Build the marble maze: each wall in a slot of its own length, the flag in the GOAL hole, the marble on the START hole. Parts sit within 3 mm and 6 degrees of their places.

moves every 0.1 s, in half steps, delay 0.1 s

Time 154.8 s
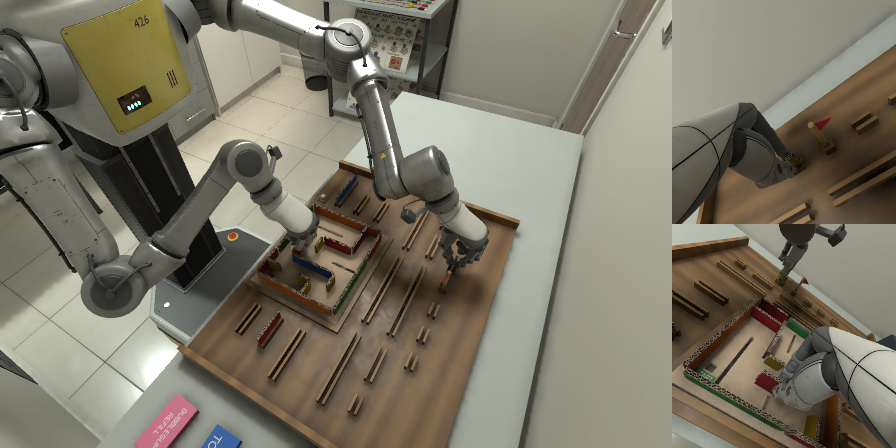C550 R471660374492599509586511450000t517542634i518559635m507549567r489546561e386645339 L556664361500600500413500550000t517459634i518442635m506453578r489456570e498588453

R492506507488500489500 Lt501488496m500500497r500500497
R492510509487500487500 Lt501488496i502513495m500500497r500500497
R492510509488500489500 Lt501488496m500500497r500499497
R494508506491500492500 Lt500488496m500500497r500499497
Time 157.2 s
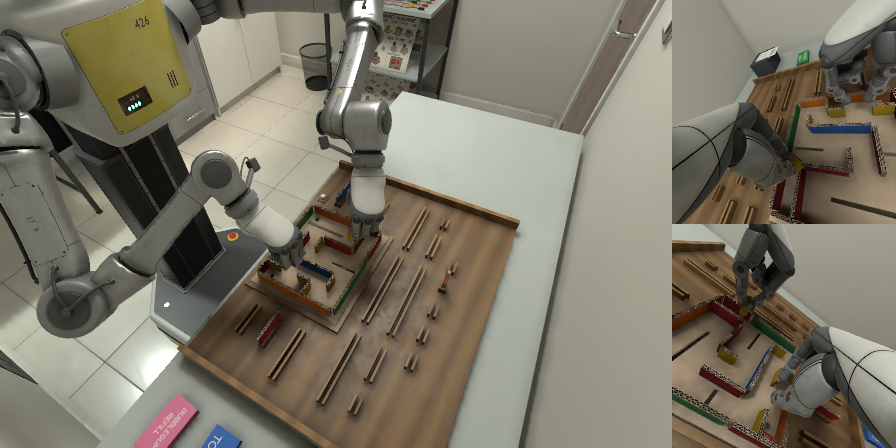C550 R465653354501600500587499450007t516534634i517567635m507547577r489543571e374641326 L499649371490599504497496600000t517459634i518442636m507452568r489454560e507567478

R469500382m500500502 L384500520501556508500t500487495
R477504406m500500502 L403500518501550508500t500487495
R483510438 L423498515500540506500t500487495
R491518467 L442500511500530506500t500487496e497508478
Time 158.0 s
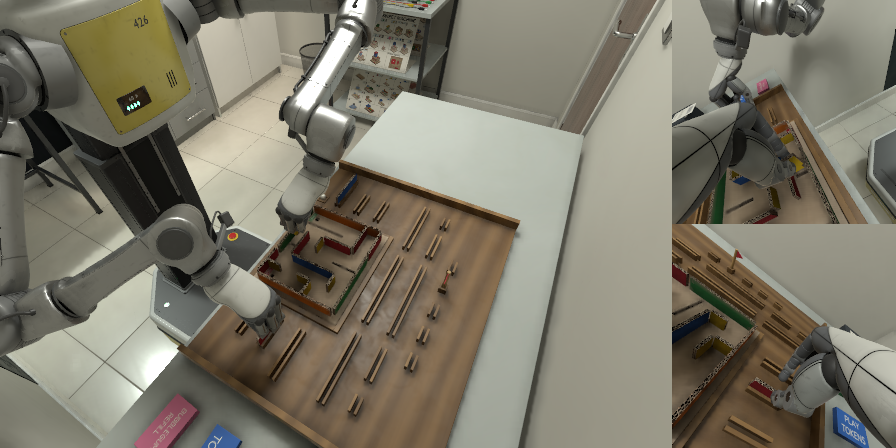C550 R458656325500600500587500450007t516534634i517567635m507547580r489543571e354633314 L467650377486599510550498587000t517459634i518443636m507452568r489454560e506567472

Lt500487495
Lt500488496
Lt500488496
R501506502 L498504501497498503500t500487496
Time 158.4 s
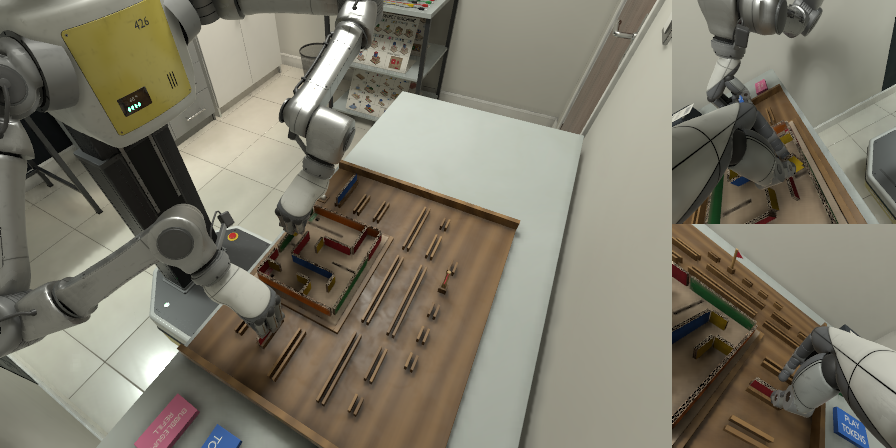C550 R458656325500600500587500450007t516534634i517567635m507547580r489543571e354634314 L467651377486598510550498587000t517459634i518443636m507452568r489454560e506567472

R500520500 L497514499494496506500t500487496
R500530500t501504500i500498500 L499518498494496506500t500487496
R498528501t501505500i500496500 L498518501t500487495
R498520501t501505500 L498512501t500487495
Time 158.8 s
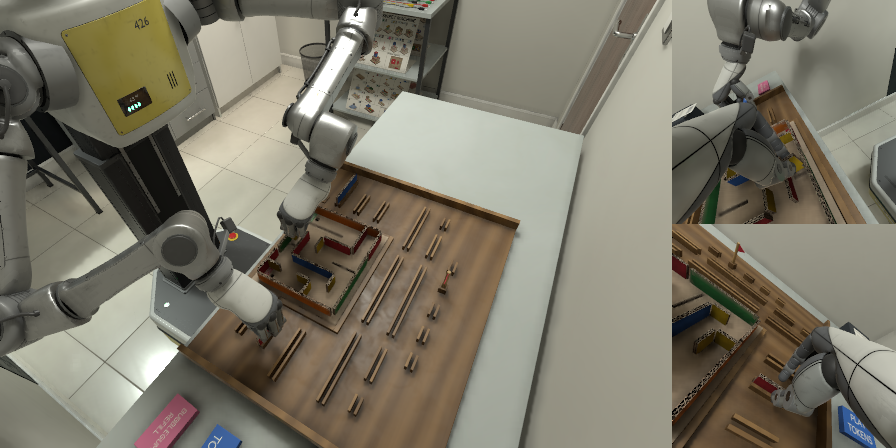C550 R458661325500600500587500450004t516536634i517566635m507547580r489543571e353635315 L467654376482598507548502588000t517459634i518443636m507452568r489454560e506571473

R499512503t501505500i501496500 Lt500487495
Rt501505500i501496500 L501502502t500488496
Rt501505500 L503502501t500488496
Rt500500499i500496500 L503504501t500487496
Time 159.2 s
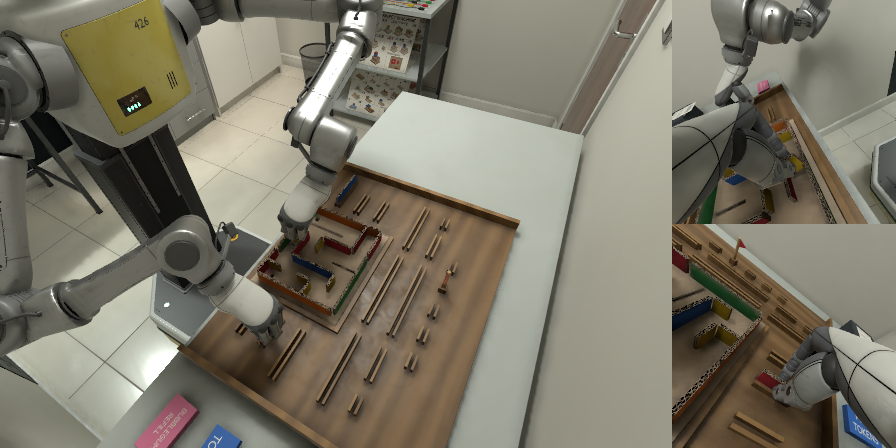C550 R458663325500600500587500450000t517542635i518562635m507547580r489543571e352636317 L467655376482598507548502588000t517459634i518443636m507452568r489454560e506572473

Rt500503499i500498499 L500504500t500487496
Rt501508497i501493497m500500498r500500498 L496510501499500492500t500487496
Rt502514496i502490496m500500496r500500497 L491516503502500480500t500487495
Rt501514495i502489496r500500497 L488516502503502478500t500487495
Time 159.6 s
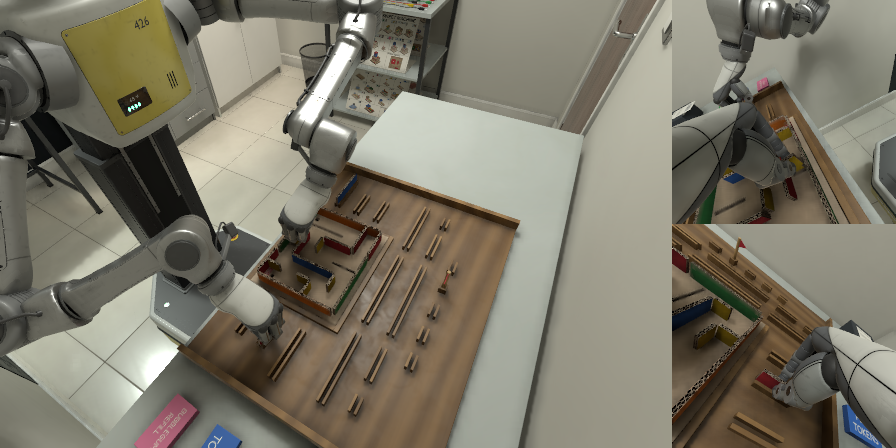C550 R458663325500600500587500450000t517542634i518560635m507547579r489544570e352636317 L467657376486599507548501588000t517459634i518443636m507452568r489454560e506573472

Rt501513495m500500497r500500497 L492510501502502487500t499487495e497494484
Rt501512496m500500497r500500497 L498506501t499488496e498496488
Rt501512496m500500497r500500497e503496495 L500504500t499488496
Rt501512496m500500497r500501497 L499504498497500499500t499487496
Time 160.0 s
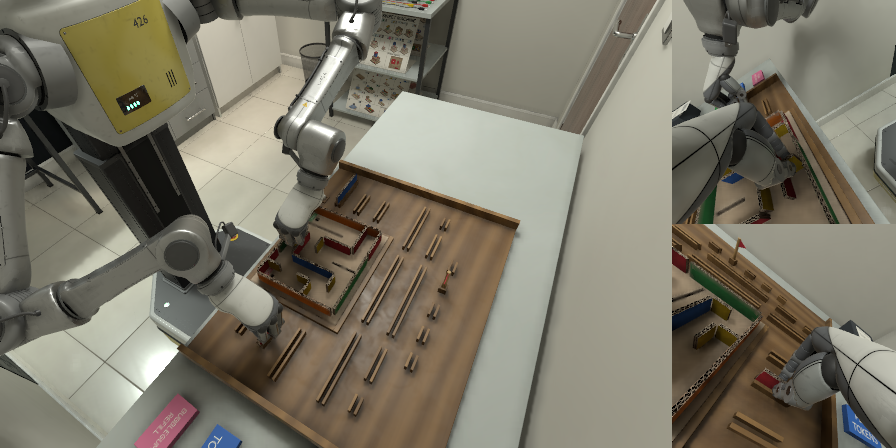C550 R458664325500600500587500450000t517543634i518560635m507547575r489544566e352636317 L466660376494599508549496587000t517459634i518443636m507452568r489454560e506570469

Rt501512496m500500497r500501497 L499498498493500498500t499487496
Rt501512495m500500497r500501497 L497506505489500499500t499487496
Rt501512496m500500497r500501497 L499506511481500500500t499488496
Rt501512496m500500497 L498508513478500499500t499488496
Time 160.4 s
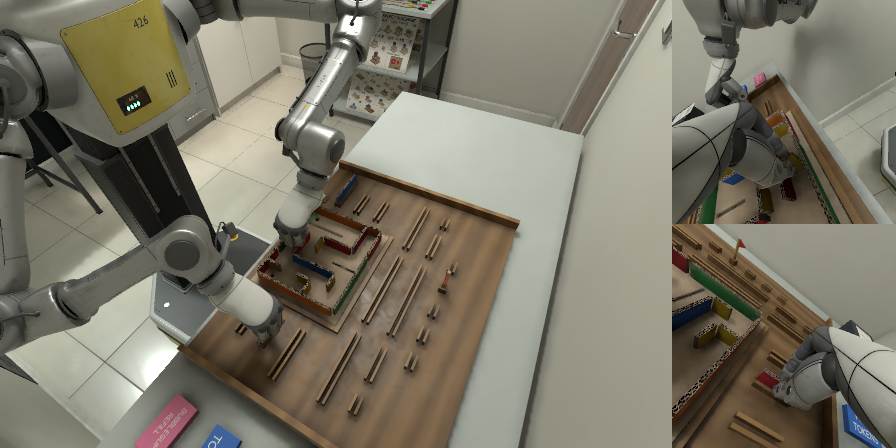C550 R458663325500600500587500450000t517543634i518560635m507548571r489545562e352635316 L466660375495600503549500587000t517459634i518443636m507452568r489454560e506572470

Rt501512496m500501497r500501499 L497512516481500500500t499488496
Rt501512496r500501499 L497508511488500502500t499488496
Rt501512496 Lt499487495
Rt501512496 L499502503t499487495
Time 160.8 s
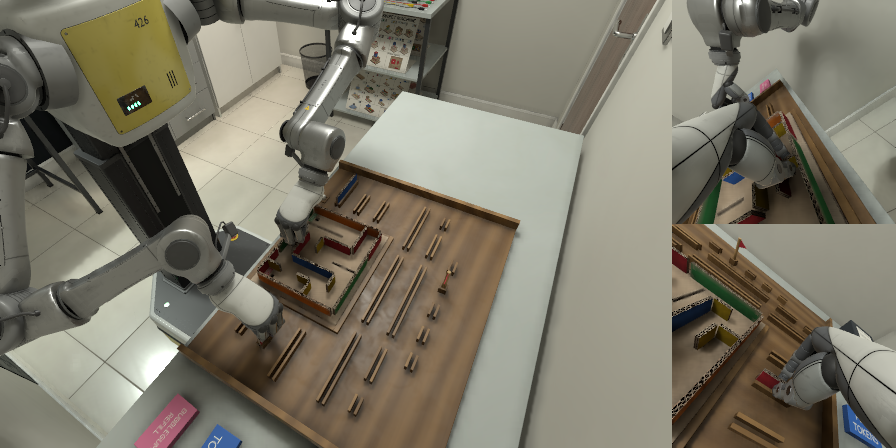C550 R458663325500600500587500450000t517543634i518560635m507549568r489546560e352635316 L466662377494600492549510587000t517459634i518443636m507452568r489454560e506580479

Rt501512496 Lt499488496
Rt501512496 Lt499488496
R501490502500498500500t501512496 L499500503t499494498i501506498
R501472504500496500500t501512496 Lt500499500i500499500
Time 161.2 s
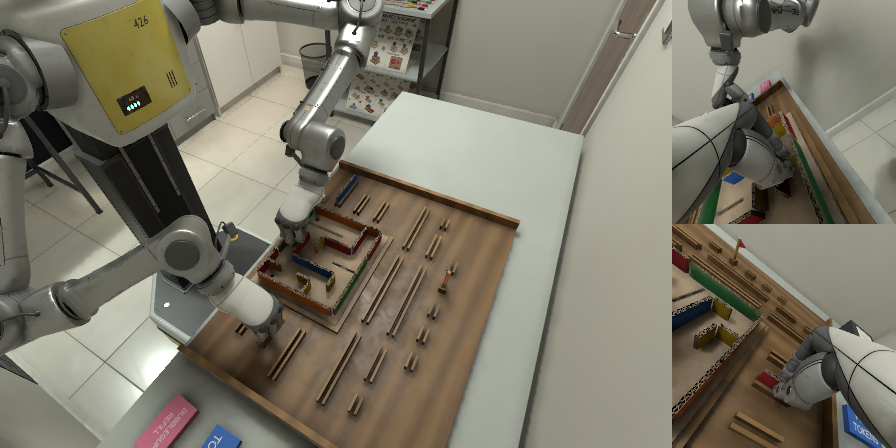C550 R458663325500600500587500450000t517543634i518560635m507549568r489546560e352635316 L466662377494600492549510587000t517459634i518443636m507452568r489454560e507580479

R507450508500490500500t501512496 L498498501t500501500
R515432518498480501500t501512496
R527434531498466501500t501512496 Lt500501500i500499500
R540454544499452503500t501512496 Lt500501500
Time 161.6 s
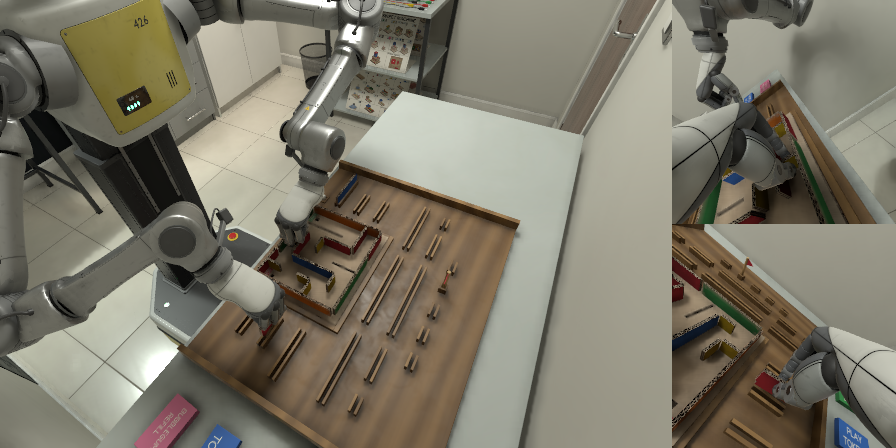C550 R460653327500600499591500459000t517543634i518560635m507549568r489546560e355632313 L466662377494600492549510587000t517461634i518441636m507452568r489454560e506580479

R550478555499438503500t501512496 L499490504t499504500i499496500
R559490562496426501500t501512496 L500474506500498500500
R563496568498418501500t501512496 L506454511500490500500i499495500m500500502r500501503
R566498571498416501500t501512496 L511442521500480500500t500501500m500500504r500501506
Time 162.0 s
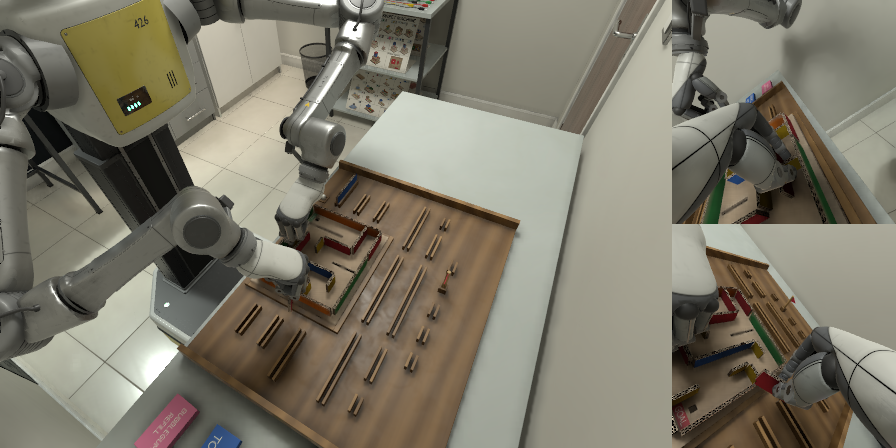C550 R471649338499600496600501504000t517543634i518560635m507549568r489546560e365624309 L467659377494600492548510587003t516465634i517438636m507452568r489454560e507578480

R567498573498418501500t501512496 L521448537503466501500t500501500i500496500m500501504r500501506
R567498573498418501500t501512496 L531470555504452501500i500497500m500501507r500501506
R563498569499422503500t501512496 L542488568504438501500m500500505r500501505
R557498563499428503500t501512496 L549498578504426501500m500499504r500501504
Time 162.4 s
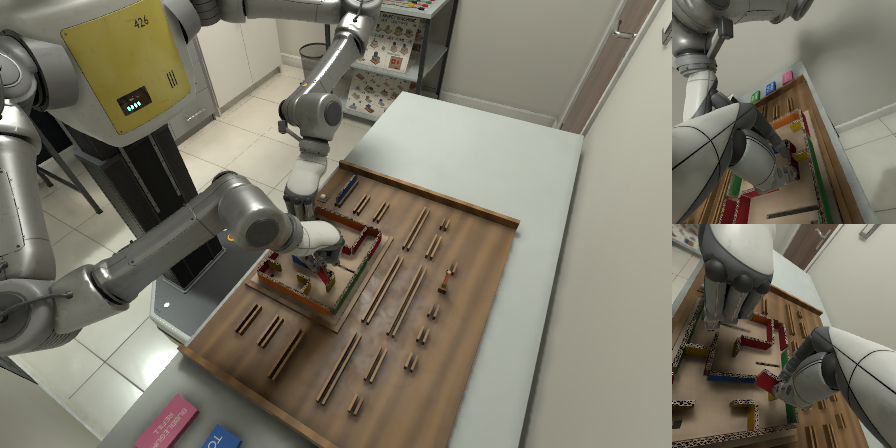C550 R485649351500600494581504558000t517543634i518560635m507549568r489546560e382615308 L472650386496600493522508597006t516465634i517433636m507453575r489456568e507581493

R544498551500442500500t501512496 L553500581504420501500m500500502
R534498537500456500500t501512496 L555500583506418500500m500500502
R520502523500472500500t501512496 L553500583506416500500
R510506511500484500500t501512496 L553500583506418500500m500500502e479522549
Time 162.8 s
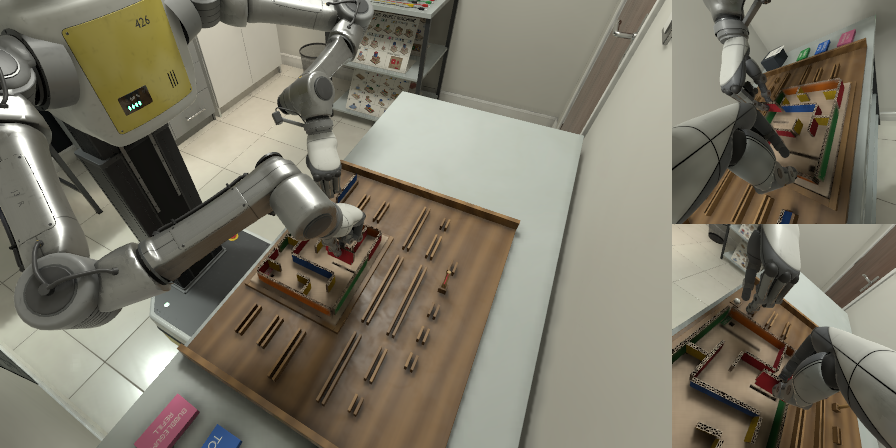C550 R494649361501600493553505584000t517543634i518560635m507549568r489546560e399609313 L484650402498600495467504594007t516466634i517433636m507452578r489456571e502593512

R501508504t501512496 L552500580506422500500e483514537
Rt501512496 L547500571506430500500e489508523
Rt501512496 L538506557506442498500e493510511
Rt501512496 L528516545506456498500
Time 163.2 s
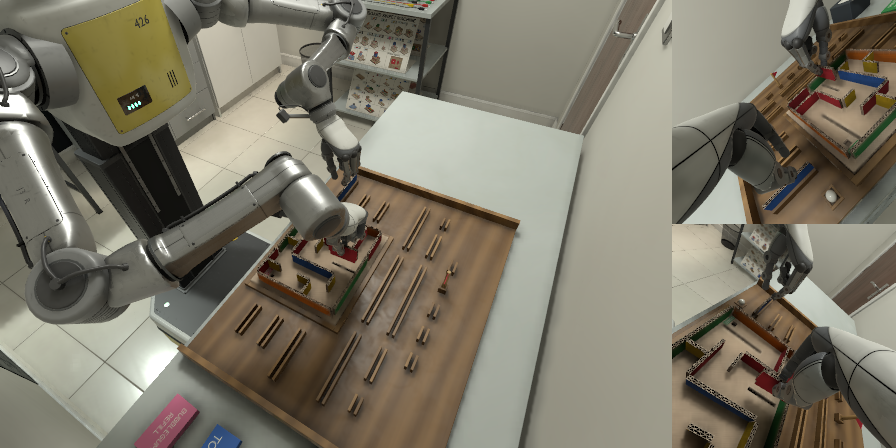C550 R495650362501600493549505587000t517543634i518560635m507549568r489546560e402608315 L494650417499600497424501565007t516466634i517433636m507452580r489456571e498596522

Rt501512496 L518524530504470499500
Rt501512496 L507532515504484501500
Rt501512496 L501526504
Rt501512496 L498512501
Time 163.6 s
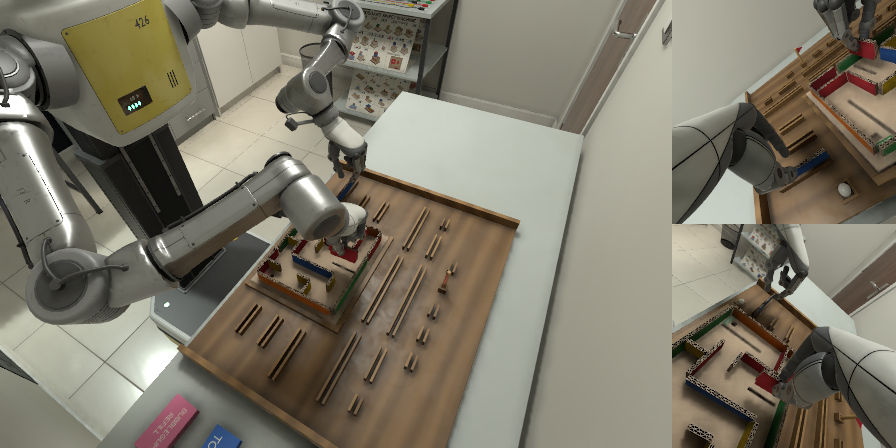C550 R495650362501600493550505587000t517543634i518560635m507549568r489546560e402609315 L498656423499600500413500550007t516466634i517433636m507452580r489456571e496599523

Rt501512496
Rt501512496
Rt501512496
Rt501512496
Rt501512496
R497498499t501512496 L497500499
Rt501512496
Rt501512496 L497498499
